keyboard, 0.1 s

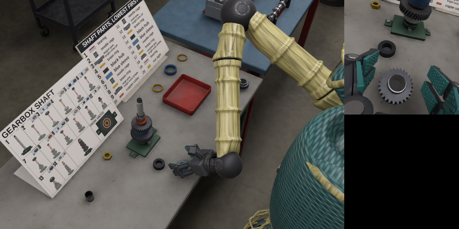R 39 1163 746, -60 64 48, 63 0 78, 84. Base. Camera 1223, 0 77 64, 100 0 0

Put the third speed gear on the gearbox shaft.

> f7
